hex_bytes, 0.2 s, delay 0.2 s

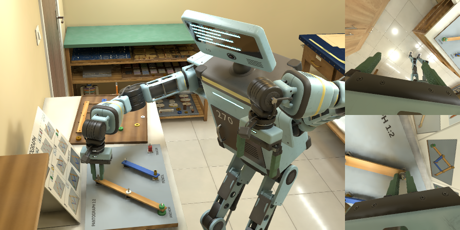R -273 1011 1372, 0 100 0, -100 0 6, 18. L 239 679 993, 0 100 0, -61 0 79, 110. Base. Camera 1067, 1 47 88, 100 -1 0

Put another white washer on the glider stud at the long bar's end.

8008008008058097FEBC8800800800800800800000800800800
